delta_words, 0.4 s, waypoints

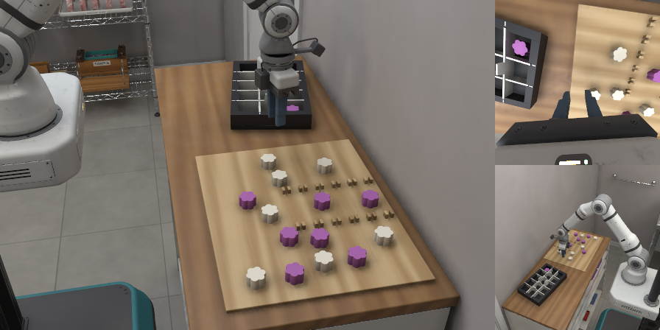R 57 622 1070, 1 100 0, 38 0 -92, 28. Base. Camera 723, -1 57 82, 100 1 0

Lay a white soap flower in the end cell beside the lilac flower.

R left 18 down 18 near 55 cw 6 B500500500
